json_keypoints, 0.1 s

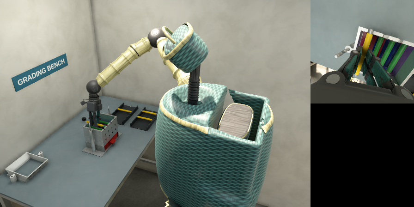R 717 -157 195, -1 17 -98, 5 -98 -17, 13. Base. Camera -201 869 1084, 38 -78 -50, -90 -43 -1
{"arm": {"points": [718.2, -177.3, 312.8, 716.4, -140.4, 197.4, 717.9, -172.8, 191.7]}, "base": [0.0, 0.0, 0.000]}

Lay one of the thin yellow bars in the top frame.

{"arm": {"points": [717.7, -177.5, 298.0, 715.5, -142.4, 182.3, 717.1, -171.0, 177.3]}, "base": [0.1, 0.0, 0.000]}
